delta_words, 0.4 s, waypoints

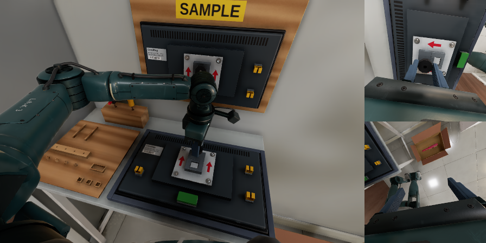R 409 213 35, 0 100 0, 91 0 -41, 110. L 47 413 348, 0 100 0, -36 0 -93, 35. Base. Head 24 41. Camera 530, 0 66 75, 100 0 0

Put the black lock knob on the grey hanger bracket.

R right 0 tipaway 0 L left 1 down 16 away 2 tipaway 0 close 5 B500500500
